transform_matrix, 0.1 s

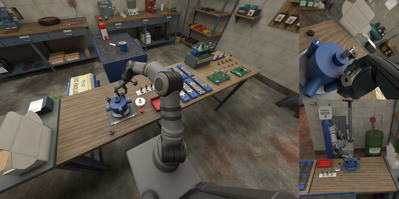R 526 84 131, 0 -1 -100, 16 99 -1, 30, tips 13 17 104, 20 61 106, 5 60 105. Base. Camera 9 124 660, 56 -28 -78, -45 -89 0
matrix: -0.988 0.156 -0.004 0.526 0.156 0.988 -0.005 0.084 0.003 -0.006 -1.000 0.131; gripper: 0.030; thumb: 0.013 0.017 0.104; index: 0.020 0.061 0.106; middle: 0.005 0.060 0.105
base: 0.000 0.000 0.000

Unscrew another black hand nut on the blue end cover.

matrix: -0.749 0.662 -0.006 0.527 0.662 0.749 -0.003 0.083 0.003 -0.006 -1.000 0.131; gripper: 0.040; thumb: 0.012 0.013 0.104; index: 0.020 0.066 0.105; middle: 0.005 0.065 0.105
